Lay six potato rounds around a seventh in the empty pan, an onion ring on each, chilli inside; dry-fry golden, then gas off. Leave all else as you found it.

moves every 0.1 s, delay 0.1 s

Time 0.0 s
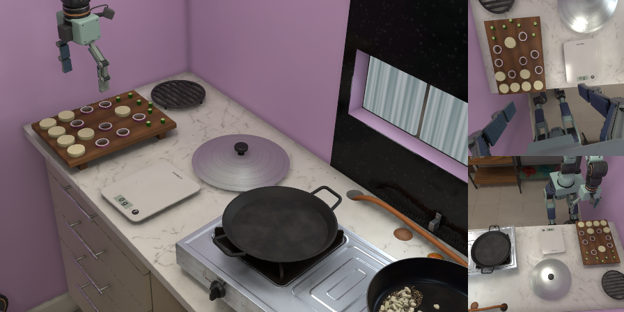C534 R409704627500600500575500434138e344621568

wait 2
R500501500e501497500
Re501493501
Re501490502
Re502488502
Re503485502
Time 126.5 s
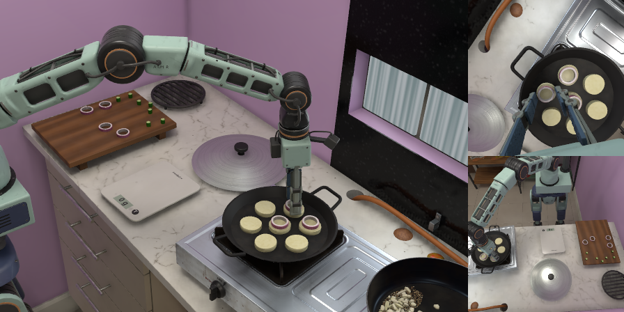C534 R538735548507600500506500400046e448643544

R491473510
R482472519500499500506
R473477529500496500500
R467485536500493500500
R464491539500492500500
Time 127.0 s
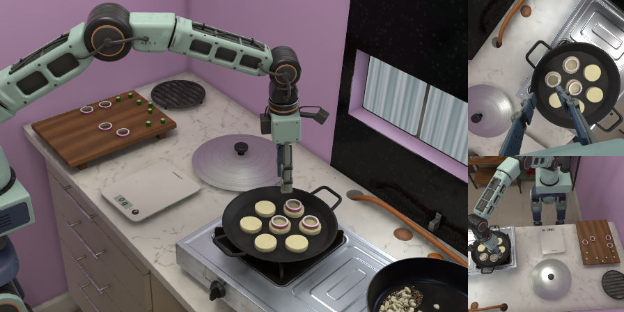C534 R531723556507600501509500400052e441631547

R462495540500492501500
R462498540500492501500
R463500540500491501500
R463500540500490501500
R463500540500490500500
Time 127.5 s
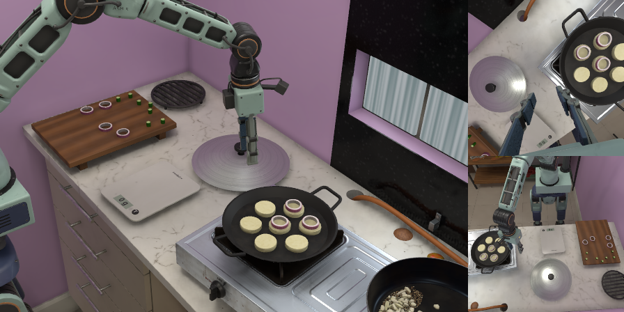C534 R510720577507600502525500403052e427617555

R463500540500489500500
R463500540500489501500
R463500540500489501500
R462500541500489501500
R463500540500488500500
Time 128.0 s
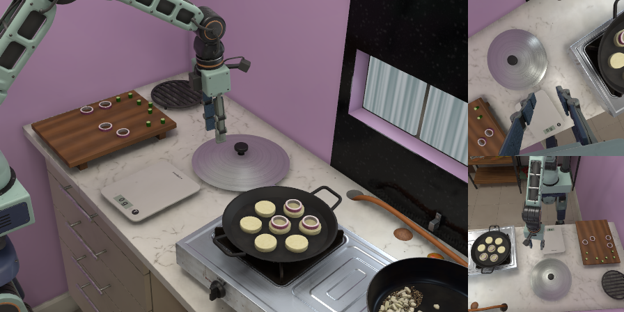C534 R490720600507600503544500410052e416610561

R463500540500488500500
R463500539500489501500
R463500540500488501500
R464500539500488500500
R464500539501489500500
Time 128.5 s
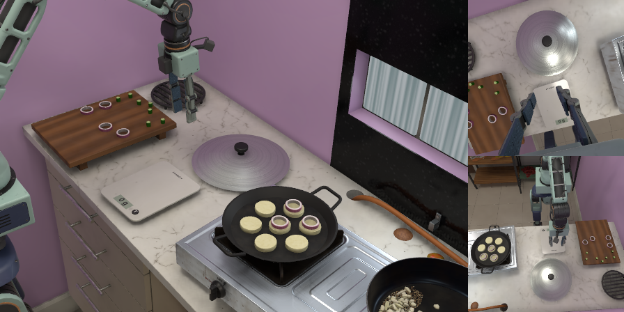C534 R469720622506600504563499422052e409608568

R463499540501489501500
R463500540500488501500
R463500540500488500500
R463500540500489500500
R463500540500489500500
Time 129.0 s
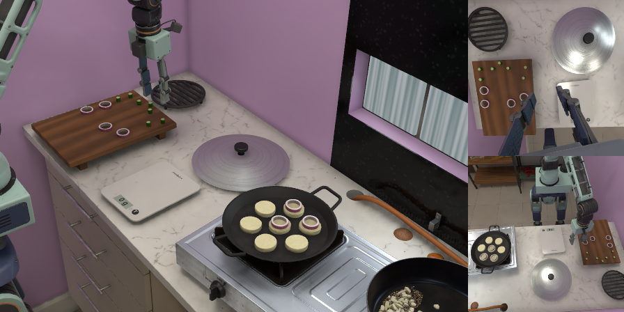C534 R449720645505600505579499438052e403609576

R464501539501489500500
R464502539501490501500
R463503540500490501500
R463507540500490500500
R465511538501491500500
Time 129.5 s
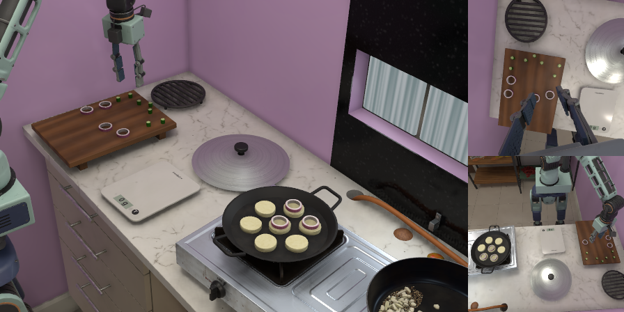C534 R429721667503600506590500456052e399614588

R465515538501491500500
R466522537501491500500
R471531531501492500500
R477536524501494500500
R485537517501496500500
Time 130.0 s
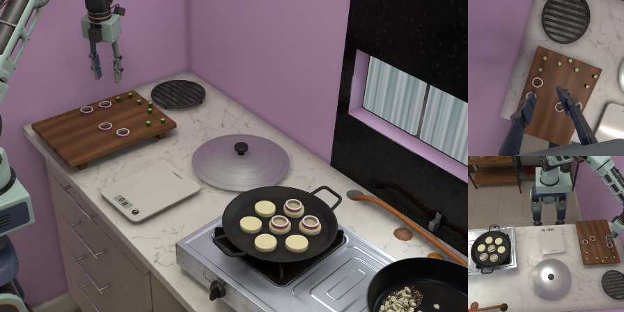C534 R410732687502600506596500471052e395627603

R493532509
R498522503
R499512500
R500505500
hold
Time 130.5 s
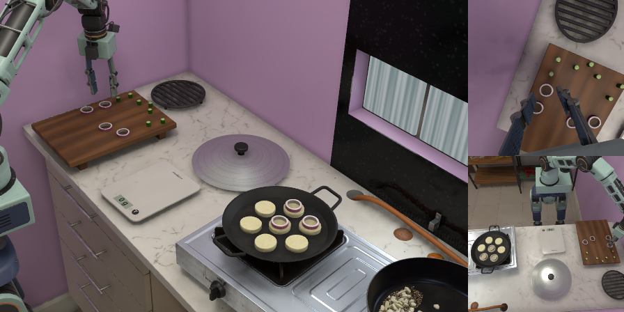C534 R406746692502600507597500475052e394636610

hold
hold
hold
R500508500500497500500
R500516500500495500500e507510503
R500519500500496500500
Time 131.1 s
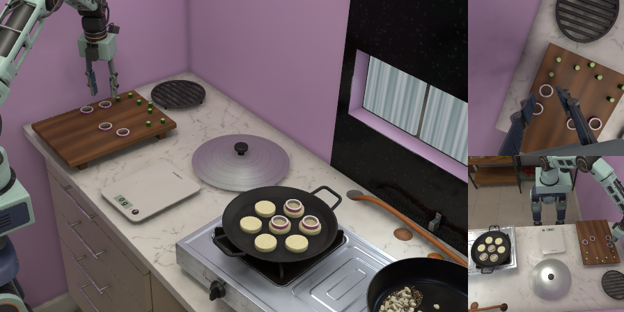C534 R406748692502600507597500477052e394637610

R501515500500498500500
R500511500
R500507501
hold
hold
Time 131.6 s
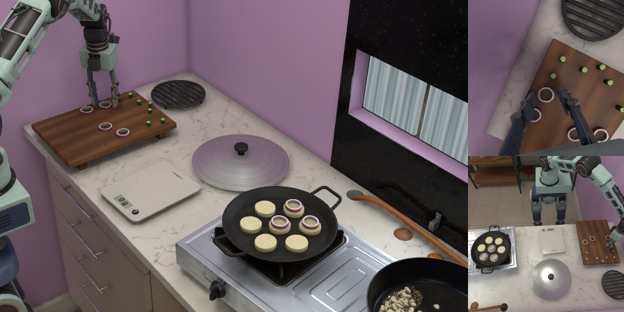C534 R406756692502600507598500481052e396641612

R500500499500500500486
hold
hold
hold
hold
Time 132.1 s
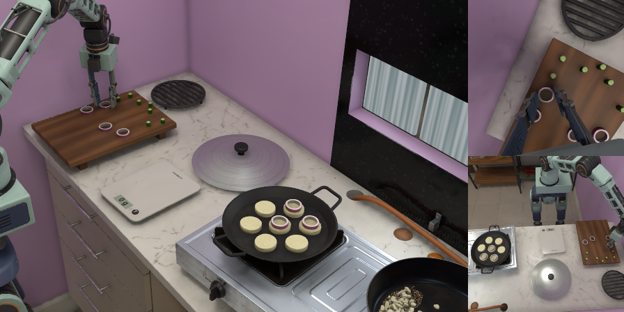C534 R406756692502600507598500481039e396641612

hold
R500491500
R500482500
R500479500
R500483500
R500491500
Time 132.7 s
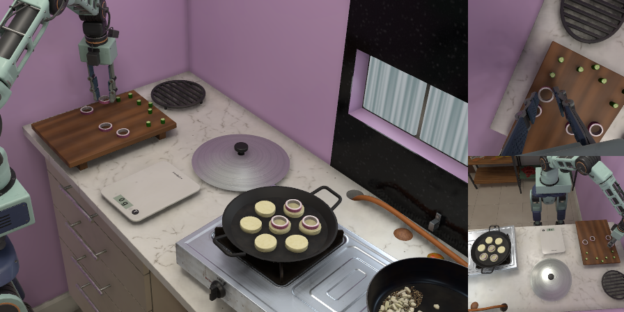C534 R406750692502600507598500481039e396638610

R500497501
hold
hold
hold
R501488499500501500500
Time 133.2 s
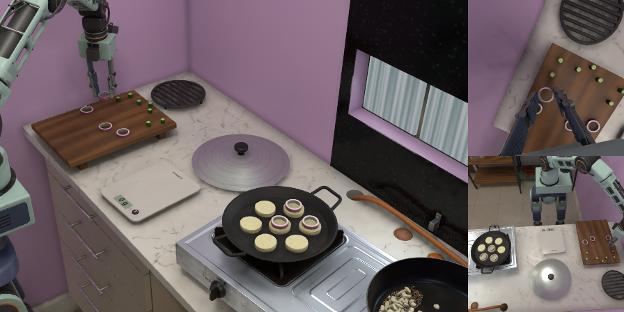C534 R406747692502600507598500481039e395637610

R503475496500503500500
R508464490500505500500
R513461483500506500500
R521463474500508500500
R526469466500509500500
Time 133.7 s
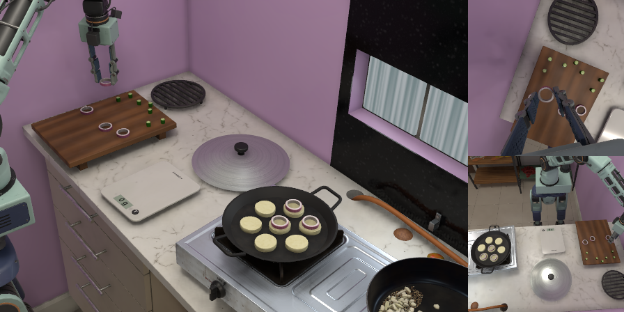C534 R410731686502600507596500473039e395627603

R529477462499509501500
R531484459499509501500
R534490457499510500500
R534493457499511500500
R533496457499511500500
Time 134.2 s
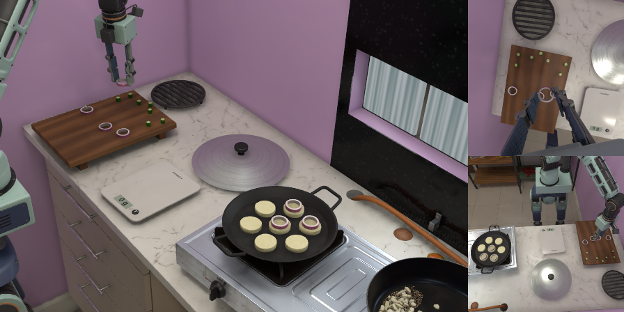C534 R428721664503600507589500455039e398613587

R533499457499511500500
R533500458500511500500
R534500456499511500500
R534500456499511500500
R534500457499512500500
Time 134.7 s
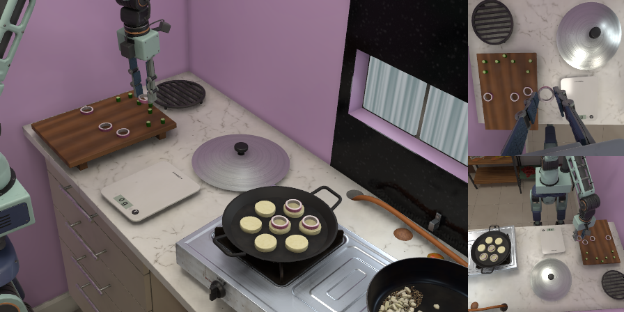C534 R446720640504600506578500437039e401606574

R534500457500512500500
R534500457500512500500
R534500456499512500500
R533500458499512500500
R533500458500513499500
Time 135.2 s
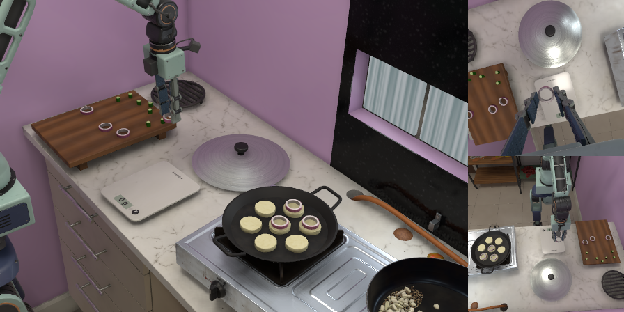C534 R464720616505600504561500421039e404604564

R534500456500513499500
R533500456499512500500
R534500457499512500500
R534501458500512500500
R534500457500512500500
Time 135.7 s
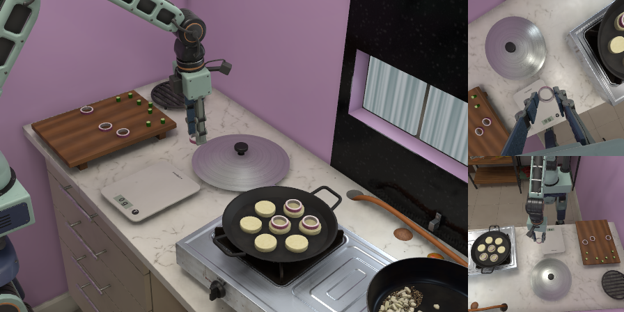C534 R483720592506600503541500409039e410605558

R534500456500511500500
R533500456499511499500
R533500456499511499500
R534500457500511500500
R534500457500511500500
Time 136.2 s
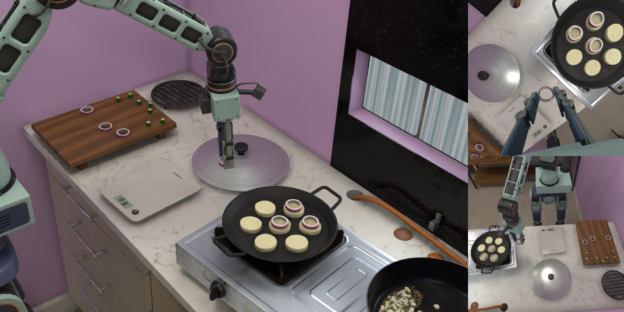C534 R501720567506600501520500402039e419609552

R533500457500510499500
R533500457500510499500
R534500457500510499500
R535501457499509500500
R534501456499508500500
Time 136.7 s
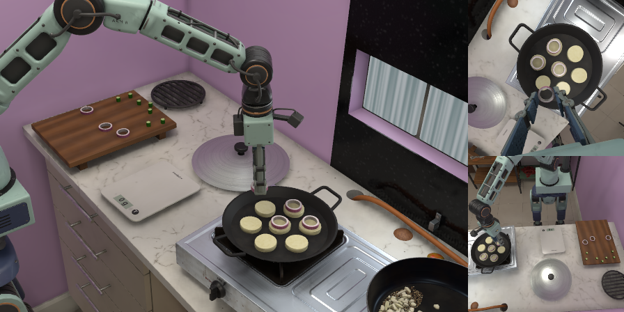C534 R520720543506600500501500400039e431619544

R534502456500508499500
R532504458500507499500
R527509465500504499500
R520512476
R511511486
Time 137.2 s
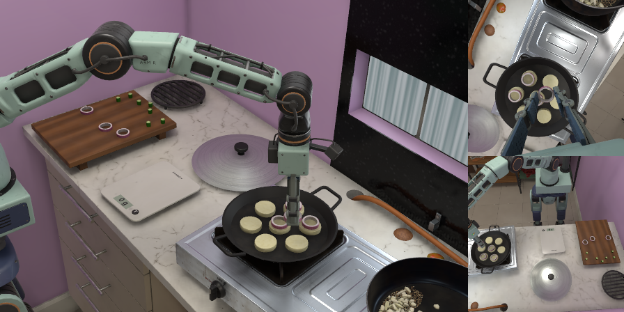C534 R536723521506600500490500401039e445637534

R504509495
R501505500
hold
hold
hold
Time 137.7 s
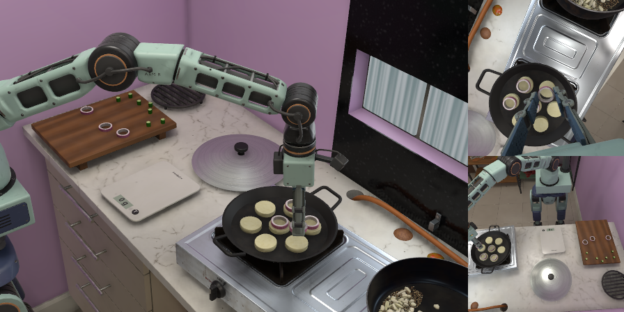C534 R538726519507600499490500401039e447642532

hold
R500508499
R500516499
R500519499
R500516500
R499511500
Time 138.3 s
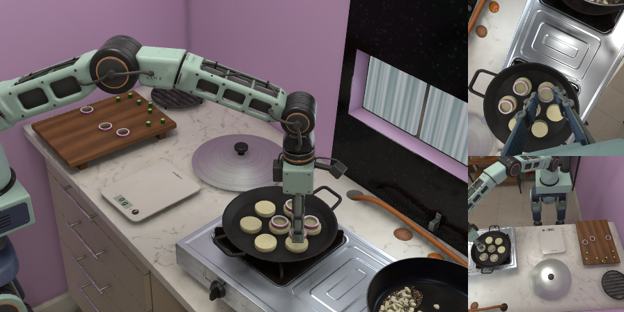C534 R538732519507600499490500401039e448643532

R500507500500500500507
hold
hold
hold
hold
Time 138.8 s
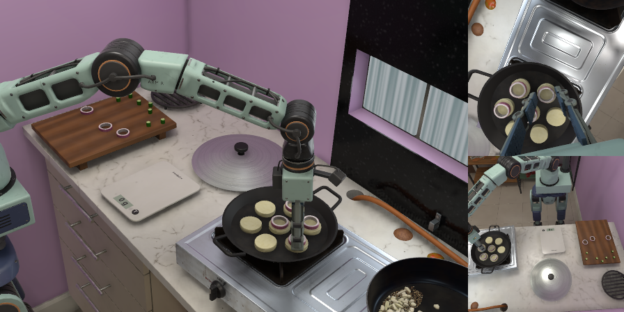C534 R538735519507600499490500401046e449644532

hold
R499491500
R498481502
R491473510
R483472520500500500505
R473477531500497500500
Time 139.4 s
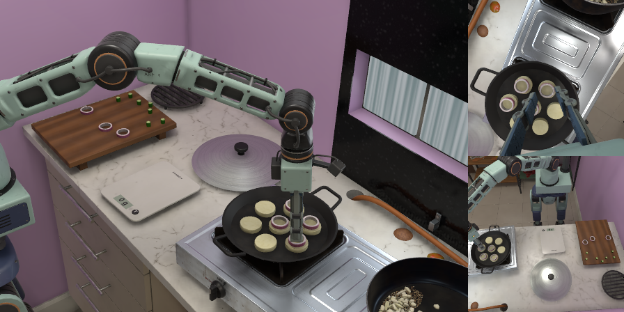C534 R536728520507600499490500401046e446639533

R467485537500493500500
R465491540500491501500
R464495540500490501500e474470512
R464498542500489501500
R464499540500489501500
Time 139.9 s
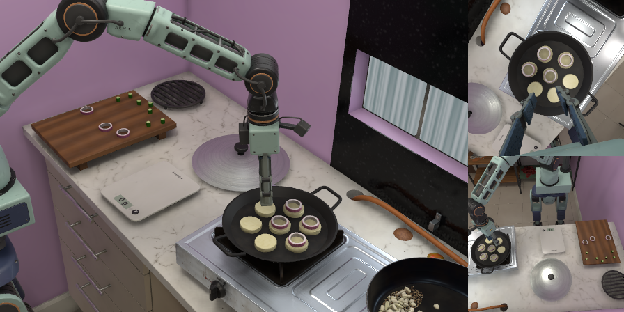C534 R519721540507600500502500400051e431619542

R464500541500489501500
R464500540500489500500
R464500541500488500500
R465500540500488501500
R464500541500487501500
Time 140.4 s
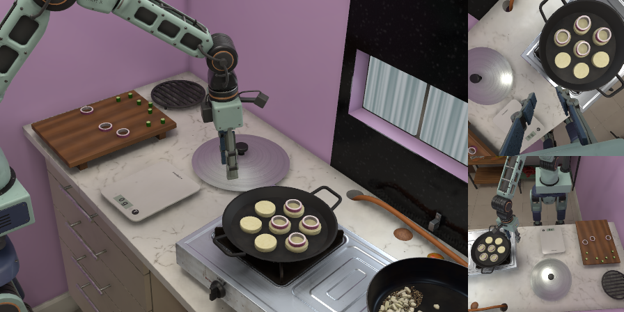C534 R499720563508600501524499403051e418608548

R463500541500487501500
R464499540500487501500
R465500540500487501500
R465500541500486501500
R464500540501486500500
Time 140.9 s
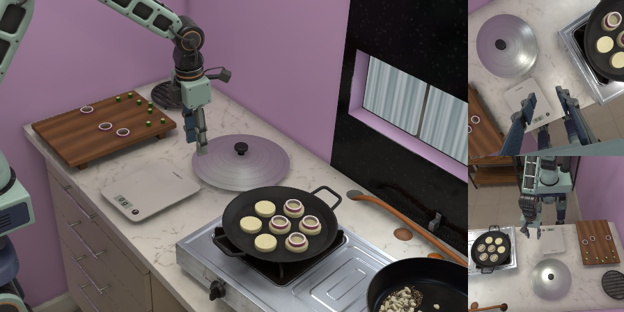C534 R479720586507600503547499412051e407602554

R463500541501486500500
R463500541500486501500
R464500541500486501500
R465500540500487500500
R464500541501486500500
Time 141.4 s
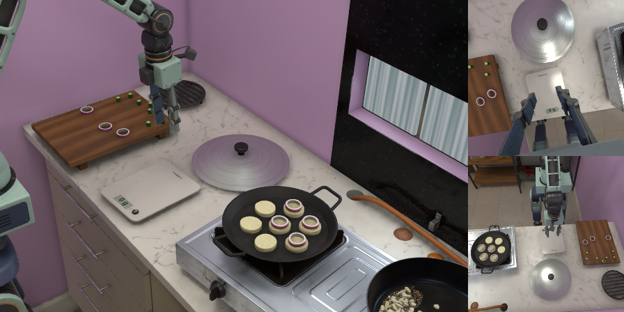C534 R459720608505600504569499428051e400600559

R464500541501486501500
R464500541500486501500
R465500541500487500500
R465500540500487500500
R464500540501487501500
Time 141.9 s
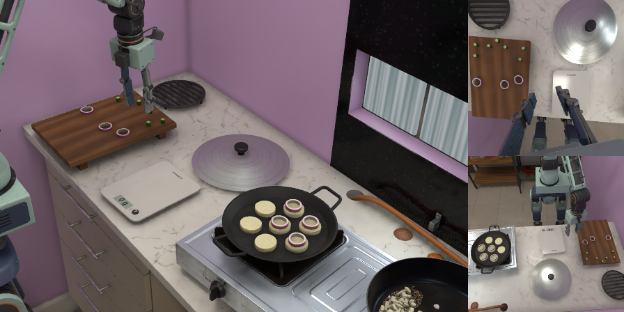C534 R440720631504600505586499448051e397601566

R464500540501487501500
R465501540500488500500
R464502541500488500500
R465504540501489500500
R464506540501489500500
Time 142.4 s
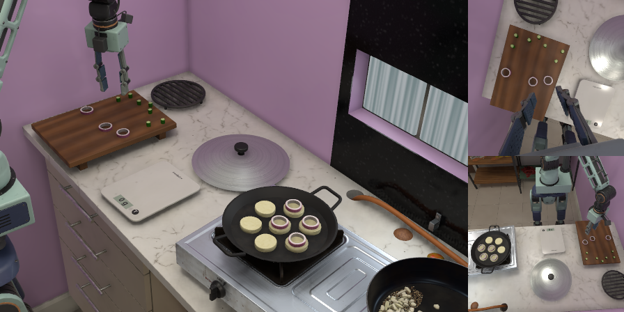C534 R420721654502600506595499470051e395606578

R464510540501489500500
R466516538501490501500
R469522536500490501500
R473530531501491500500
R477536526501493500500
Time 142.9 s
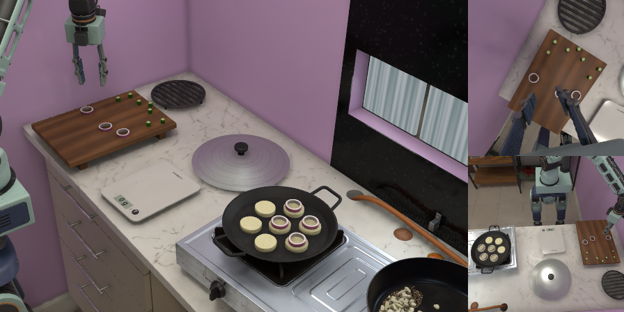C534 R401728676500600506600500490051e393617595

R485536517501496500500
R494531508
R499521502e505511507
R500513500
R500506500
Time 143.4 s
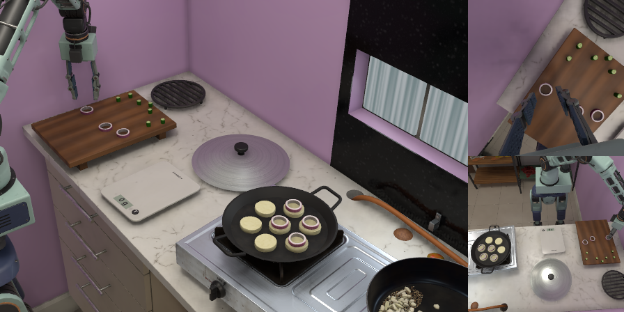C534 R394745684500600506600500497051e392628605

hold
hold
hold
hold
R500508500500498500500
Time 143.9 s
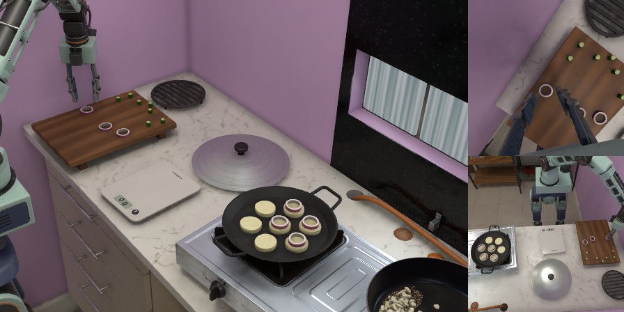C534 R394747684500600507600500497051e393629606

R500516500500497500500
R500518500500497500500
R499516500
R499512500500499500500
R500506500
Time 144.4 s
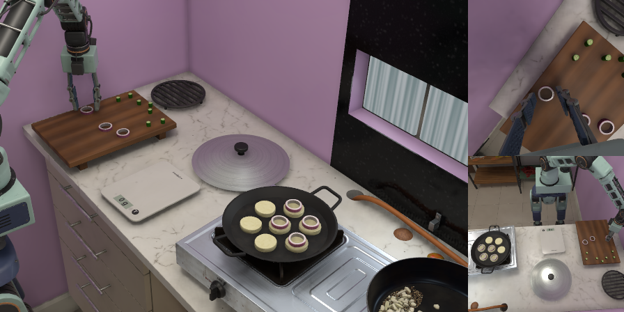C534 R393755684500600507600500501051e394633608

hold
hold
R500501500500500500488
hold
R500500500
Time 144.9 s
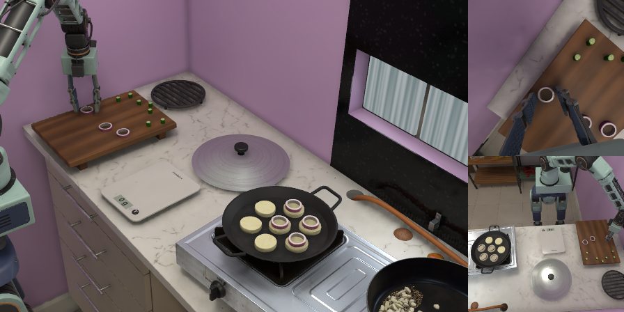C534 R393756684500600507600500502045e394633609

hold
hold
hold
R500491500
R500482500
R500480500
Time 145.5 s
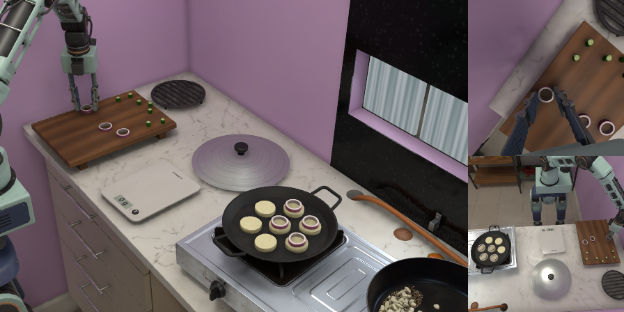C534 R393753684500600507600500502039e394633608

R500483500
R500490500
hold
hold
hold
hold
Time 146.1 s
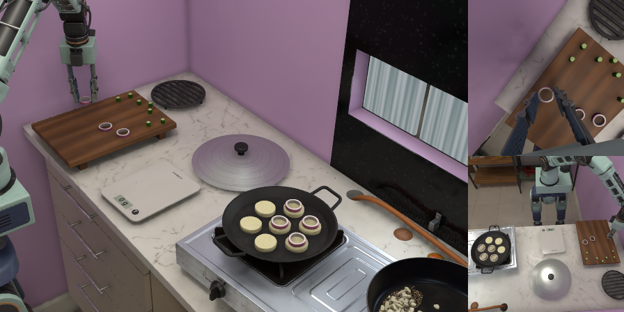C534 R393747684500600507600500502039e393629606

R501489499500502500500
R503476497500504500500
R508466491500506500500
R514461485500507500500
R522464477500509500500
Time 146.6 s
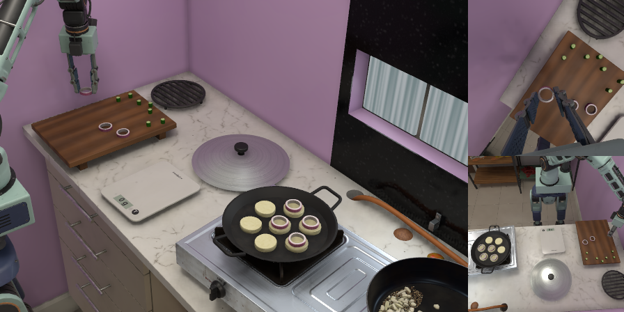C534 R396736681500600507600500495039e393624601

R529469471500510500500
R533477466499511500500
R534484464499511500500
R535489463499511500500
R537493462499512500500
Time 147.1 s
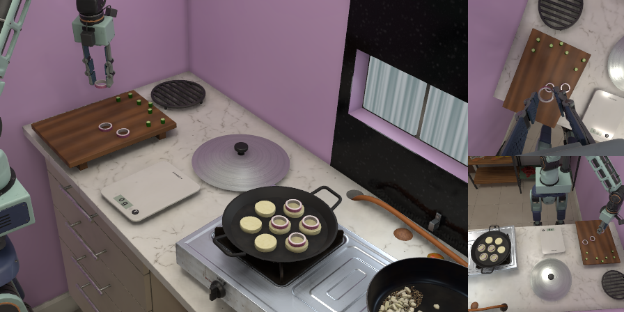C534 R412722664502600507597500475039e394610585

R538496462500513500500
R537498462500513500500
R537499462499513500500
R537500462499513500500
R537501462499514500500
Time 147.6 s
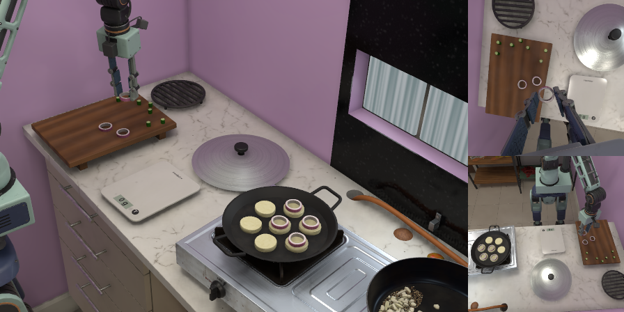C534 R433720642503600507588500452039e397604572

R537500461499514500500
R536500462500514500500
R537500462500514499500
R537500461499514500500
R537500461499514500500
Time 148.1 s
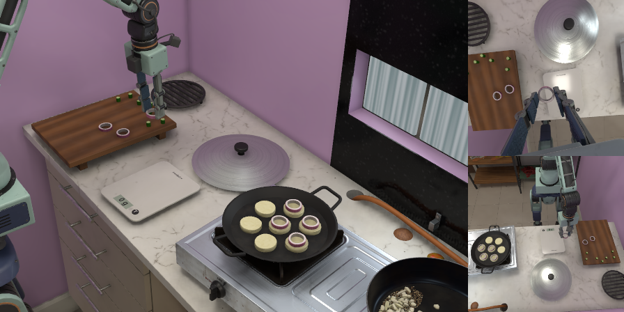C534 R453720621505600506572500430039e400602564

R538500461499514500500
R537500462500513500500
R536500463500513499500
R538500461500514499500
R537500461500513500500
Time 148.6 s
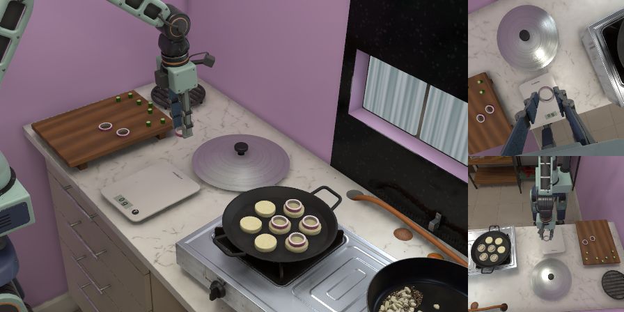C534 R473720599506600504551500414039e405603558

R537500462499513500500
R537500462499512499500
R537501462500512499500
R537501461500512500500
R537500462500511500500
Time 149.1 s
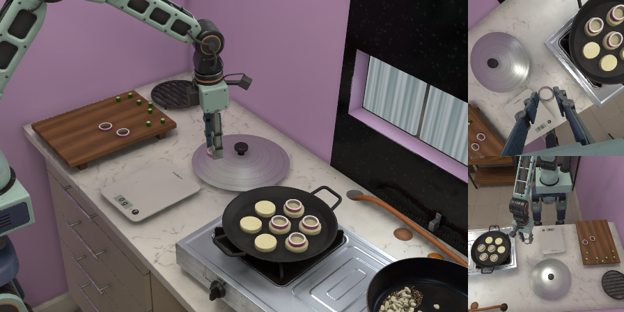C534 R494721577506600502529500404039e415607554

R536500463500510499500
R536500463500510499500
R537502462499509500500
R535505464499508500500
R529509470500505499500
